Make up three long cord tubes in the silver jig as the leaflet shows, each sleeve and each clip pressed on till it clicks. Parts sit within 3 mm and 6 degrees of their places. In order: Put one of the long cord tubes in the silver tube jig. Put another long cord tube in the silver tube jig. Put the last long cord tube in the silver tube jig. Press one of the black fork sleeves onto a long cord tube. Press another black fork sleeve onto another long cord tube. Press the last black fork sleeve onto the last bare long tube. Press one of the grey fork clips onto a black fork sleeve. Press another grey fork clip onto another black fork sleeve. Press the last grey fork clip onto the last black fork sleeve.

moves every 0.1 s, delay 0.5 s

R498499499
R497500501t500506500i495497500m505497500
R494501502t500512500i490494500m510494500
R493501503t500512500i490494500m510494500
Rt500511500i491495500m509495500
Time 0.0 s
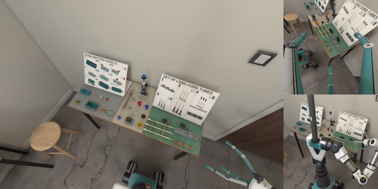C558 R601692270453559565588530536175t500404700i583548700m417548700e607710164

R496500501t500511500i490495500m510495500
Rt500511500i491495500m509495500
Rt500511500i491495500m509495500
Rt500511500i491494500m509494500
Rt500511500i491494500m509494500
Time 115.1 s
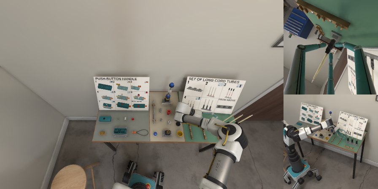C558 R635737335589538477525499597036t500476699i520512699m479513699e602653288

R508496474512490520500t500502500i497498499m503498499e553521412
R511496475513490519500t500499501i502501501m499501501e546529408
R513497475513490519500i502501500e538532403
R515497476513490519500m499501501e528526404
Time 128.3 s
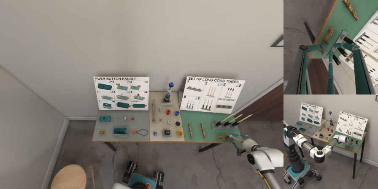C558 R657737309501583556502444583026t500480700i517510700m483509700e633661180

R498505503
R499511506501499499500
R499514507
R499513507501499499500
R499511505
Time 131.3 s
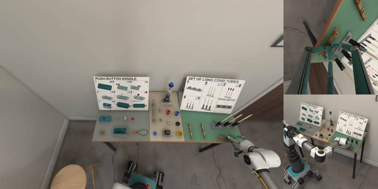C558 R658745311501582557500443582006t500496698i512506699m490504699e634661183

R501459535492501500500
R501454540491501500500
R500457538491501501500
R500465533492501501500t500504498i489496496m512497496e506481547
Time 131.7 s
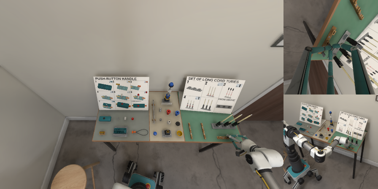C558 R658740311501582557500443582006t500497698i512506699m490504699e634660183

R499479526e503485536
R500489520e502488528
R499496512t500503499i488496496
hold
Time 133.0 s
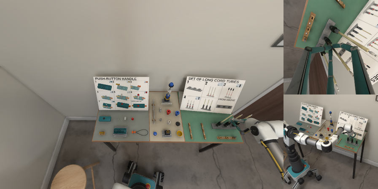C558 R659721331501590544502456590006t500497698i512506699m490505699e639650208

R498506500
R499508500
R499509499
R499510499
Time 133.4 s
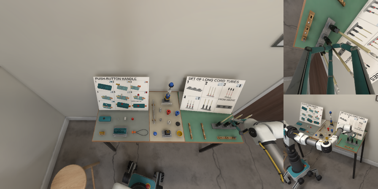C558 R659722331503588547503453588006t500497698i512506699m490505699e639651207

R498510499t500502499i490497497m509497497
Rt500501500i497499499m503499499
Rt500499500i501500500m499500500
Rt500499500i501501500m499501500
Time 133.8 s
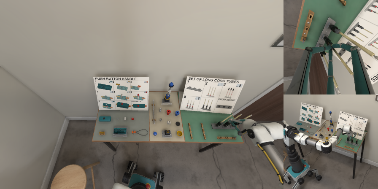C558 R659725332504588547503453588006t500497699i512506699m490505699e639652207

Rt500498500i501501500m499501500
R499499500t500497500i502501500m498501500
Rt500492500i504503500m496503500
Rt500491500
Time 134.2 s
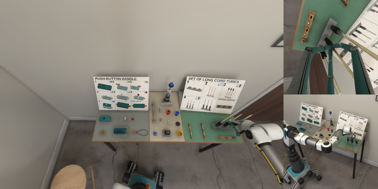C558 R659728332504588547503453588007t500496699i513506699m489505700e639652207

Rt500493500i501502500m499501500
Ri498500500m501500500
R498497499i497499500
R498493499501500500500
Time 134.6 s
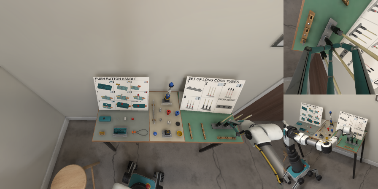C558 R659728332504588547503453588013t500493699i515507699m487506700e639652207

R499487499502500500500
R499485498503500501500
R500486498505499501500
R499490498504499501500
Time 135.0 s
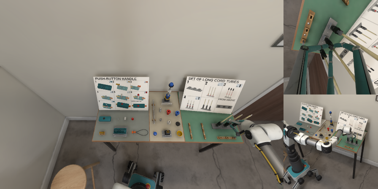C558 R659728332504588547503453588021t500484699i516509699m485508700e639652207

hold
hold
hold
hold
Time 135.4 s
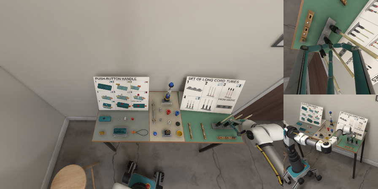C558 R659724332503587550503450587020t500484699i515508699m486508700e639653205

R499499499t500501501i498499500m503499500
Rt500504501i496498500m505498500
Rt500504500i496498500m505497500
R498500499t500506500i496498500m505497500
R498502499t500506500i496498500m505497500
R498504499t500505500i496498500m505497500
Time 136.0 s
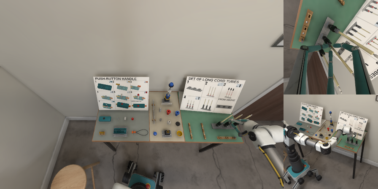C558 R659723332502586552503448586020t500484699i515508699m486508700e638653204

R499506499t500506500i496497500m505497500
R499507499i496497500
R499507499i496497500
R499510499t500503499i498498499m504497498
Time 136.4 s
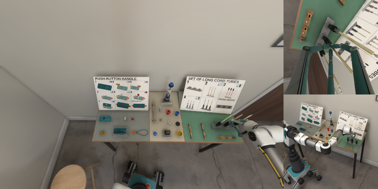C558 R660724332502586552503448586007t500490700i510506699m492505700e638653204

R499512499t500506497i495495497m508494496
R499514499
R499514499
R499511499t500504499
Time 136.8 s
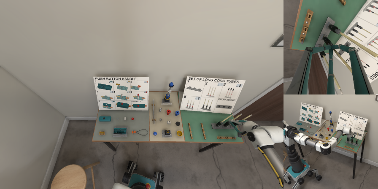C558 R660725332502585552502448585000t500495700i506505700m495504701e639653204

R499506499498500501500
R499499499t500503499
R499492498t500498499i498496499m503495498
R499485496t500490500i505500500m495500499
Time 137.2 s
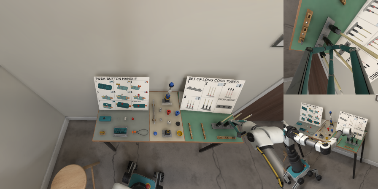C557 R661726333502585553502447585000t500498699i507507699m495506700e640654205

R498480493t500485501i510504501m489505500
R498477491t500487501m489506501
R498483492
hold
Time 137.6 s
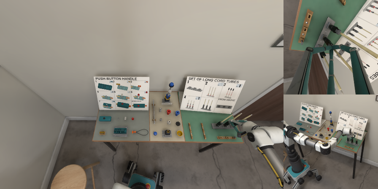C558 R660726332502585552503448585000t500497699i507506699m495505700e639654204

hold
R498497499
hold
hold
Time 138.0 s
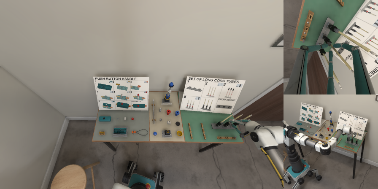C558 R660720330502586552503448585024t500481700i516509700m485509700e638653202

R503505492
R507512483501500500500
R513523471502500500500
R517530462503499500500
R519535456503499500500
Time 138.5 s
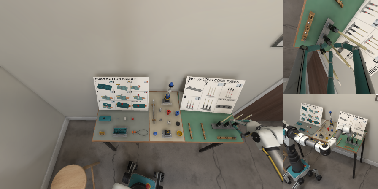C558 R659719329502586552503448586025t500480700i516509700m484510700e638653201

R520535455503499499500
R517531460503499499500
R513524468
R508515480
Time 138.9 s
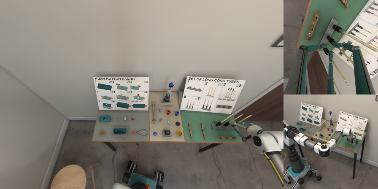C558 R662724324502585553503447585025t500480700i516509700m484510700e638655197

hold
hold
hold
hold
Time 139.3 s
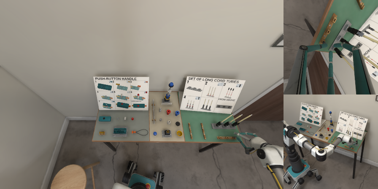C558 R669736310501583556501444583025t500480700i516509700m484510700e634659184

hold
R499504502
R499510506501499500500
R499514507
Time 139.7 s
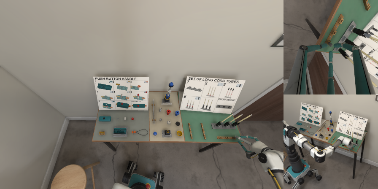C558 R670738307501583556501444583025t500480700i516509700m484510700e634660183

R499513507
R498511506
R498509505
hold
hold
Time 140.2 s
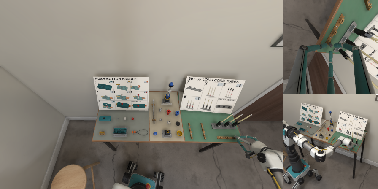C558 R671741309501583556501444583025t500480700i516509700m484510700e634660184

R499500500
Rt500504500i497498500m503498500
Rt500506500i495497500m505497500
Rt500506500m505497500
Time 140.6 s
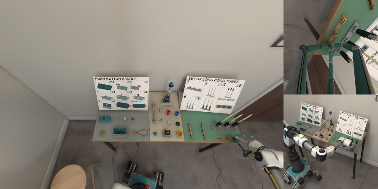C558 R670744310501582557501443582025t500480700i516509700m484510700e635659187

Rt500506500i495497500m505497500
Rt500506500i499500500m501499500
Rt500506499m501500499
Rt500506499
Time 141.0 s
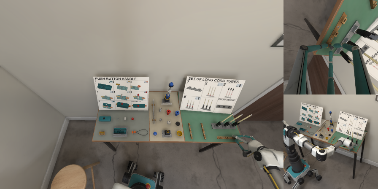C558 R671745311501582557501443582019t500484700i514508700m486508700e635659187

Rt500505500
Rt500501500i495498499m504498499
Rt500503498i490494496m509495497
Rt500506497i488493495m512493496
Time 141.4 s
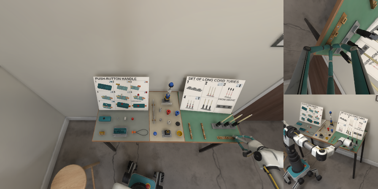C558 R671745311501582557500443582011t500492700i513507700m488507700e635659187

Rt500506497m511495496
Ri489496496
hold
Rm511496496
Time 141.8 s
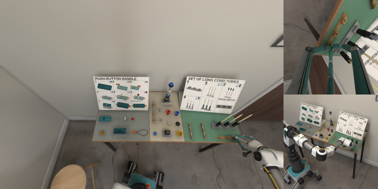C558 R671745311501582557501443582008t500495699i512506700m488506700e635659187

hold
Rt500504499
R498497500
R498492500
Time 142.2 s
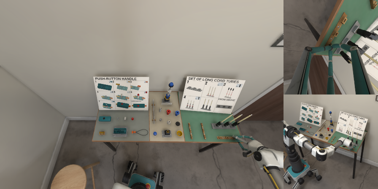C558 R671745311501582557501443582006t500497698i511505699m489505699e635659187

R499486500
R499481501
R500477505499500500500
R502472514497500500500
R504466525494500500500
R506459535492500500500e510483547
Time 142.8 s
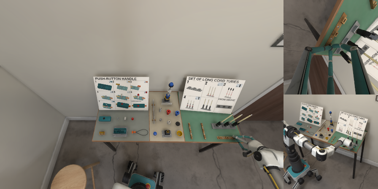C558 R671744311501583556501444583006t500497698i511505699m489505699e635659187

R507455540490500500500i488497496e509477556
R506457538491500500500
R505464532493500500500
R503477525m512496495
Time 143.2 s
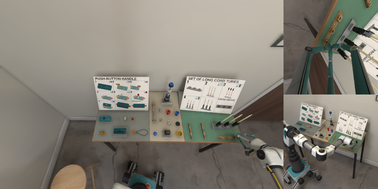C558 R671738312501583556501444583006t500497698i511505699m489505699e635659188

R501489519
R500496512499501499500m512496496
hold
hold
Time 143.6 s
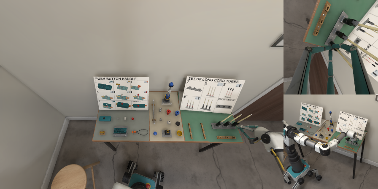C558 R674726324500588548501452588006t500497698i511506699m489505699e638653203

hold
hold
R498500501500498499500
R498501502501497498500t500503499
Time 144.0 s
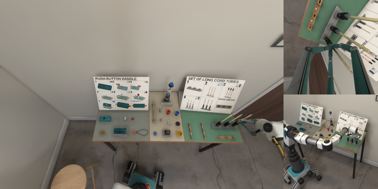C558 R675722330500590545501455590006t500497698i511506699m489505699e639650212

R499503503501498497500
R499503502
R499505500m513497496
R498506500
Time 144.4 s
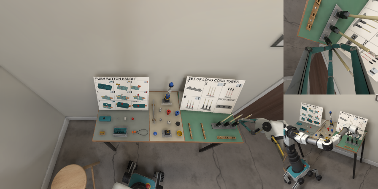C558 R675722331501590544501456590006t500497698i511506699m489505699e639650213

R498508499
R498509499
R499510499
R499510499i491497497m510497497
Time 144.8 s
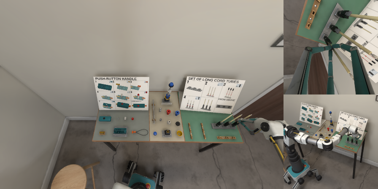C558 R675723332502589545498455589006t500497698i511506699m489505699e639650213

R499507499t500501500i497499499m503499499
R498503499500499500500t500499500i501500500m499500500
Rt500499500i501501500m499501500
Rt500498500i501501500m499501500
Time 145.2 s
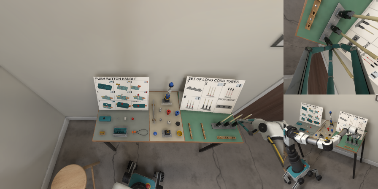C558 R675726332502589545498455589006t500497698i511506699m489506699e639651213

Rt500497500i502501500m498501500
Rt500493500i504502500m496503500
Rt500491501i503502500
Rt500493501i500501500m499501500
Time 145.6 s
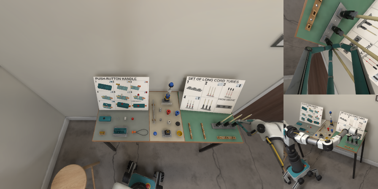C558 R675729332502589545497455589009t500496698i513506700m487506700e639652214

Rt500496501i498500500m502499500
hold
R499492499501501500500t500499500
R499487499503501501500
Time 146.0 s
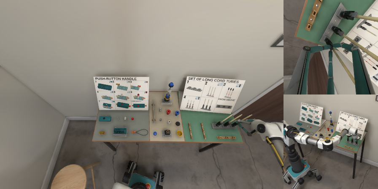C558 R675729332502589545497455589020t500488699i516508700m484509700e639652214

R499484498505502502500
R499486497507502502500
R499490497506502502500
hold
hold
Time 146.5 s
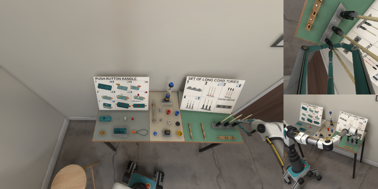C558 R675728332502589545498455589020t500484700i515508700m486508699e639652213

hold
hold
R498499499t500503500i497499500m503499500
R498500499t500505500i495497500m504498500
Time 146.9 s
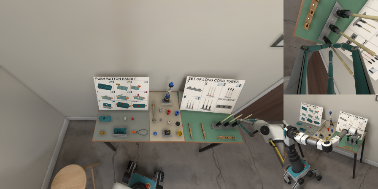C558 R675724332501586550500450586020t500484699i515508700m486508699e639652210

Rt500505500m504498500
Rt500505500i495497500m504497500
R499501499t500505500i495497500m504497500
R499504499t500505500i495497500m504498500
R499506499t500505500i495497500m505498500
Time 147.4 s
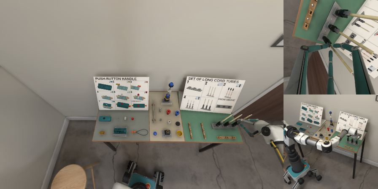C558 R675724332501586552501448586016t500486699i513508700m487507700e639652209

R498507500t500504500m505498500
R498507499t500503499i495497498m504497498
R498510499t500504498i493495497m506496497
R499513499
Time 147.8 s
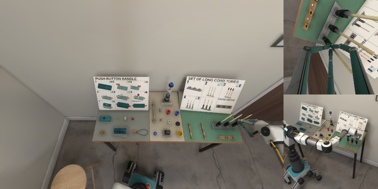C558 R675724332501586552501448586002t500493699i506504700m493504700e639653209

R499514499
R499514499i493494497
R499512499
R499506498
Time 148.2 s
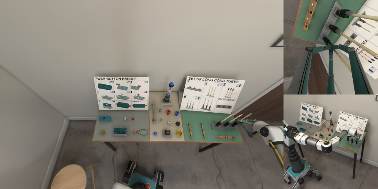C558 R675725332501585552501448585000t500495700i506504701m494505700e639653209

R499499498i493493498m507494498e500496502
R499492497t500497500i497496499m503496499
R499485496t500489500i505500499m496501499
R498480493t500486501i510505500m491505500
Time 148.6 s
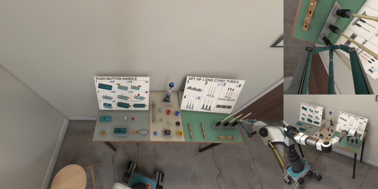C557 R676726333501585553501447585001t500497699i506506700m493506700e640653210

R498477491t500488501
R498483492m494503500
R498490495t500498500i502501500m498501500
hold
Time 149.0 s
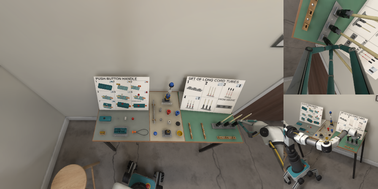C558 R676726332501585552501448585001t500496699i506505700m493505700e639653209

hold
hold
R498498499
Ri501500500m499500500
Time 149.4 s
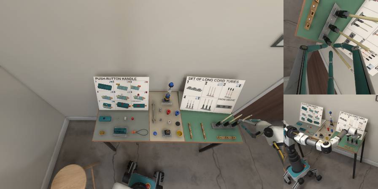C558 R675720330501586552501448586025t500481700i516509700m484509700e639652207

R496492493t500494500i506503500m494503500
R494483485t500488500i510506500m490506500
R490470474m491505500
R486460465i505503500
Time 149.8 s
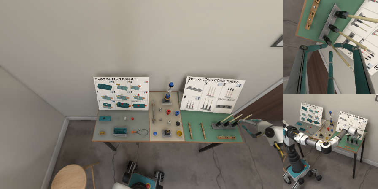C558 R675720329501586552501448586026t500480700i517510700m483510700e638652206

R485454459
R484452457
R485455460
R486462465
R490473475
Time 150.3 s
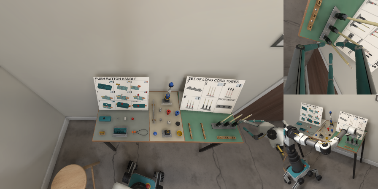C558 R674716326501586552501448586047t500470700i526515700m474515700e638652202

R494484486
hold
hold
hold
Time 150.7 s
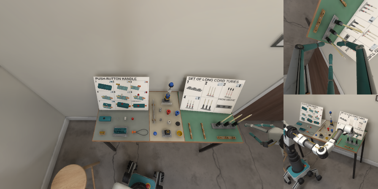C558 R669701313501585552501448585050t500468700i527516700m473516700e636655190

hold
hold
hold
hold
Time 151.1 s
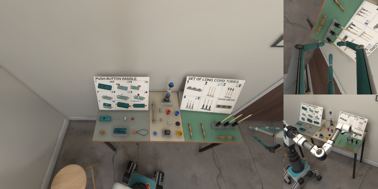C558 R667695307501585552501448585050t500468700i527516700m473516700e635657186

hold
hold
hold
hold
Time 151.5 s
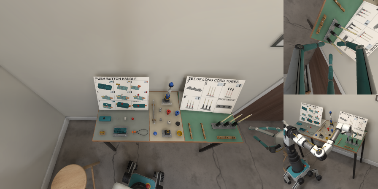C558 R667695307501586552501448586050t500468700i527516700m473516700e635656186

hold
hold
hold
hold
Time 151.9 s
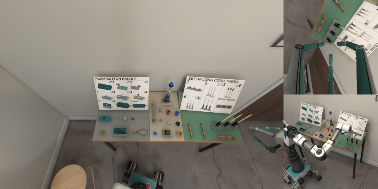C558 R667695307501586552501448586050t500468700i527516700m473516700e635656186

done
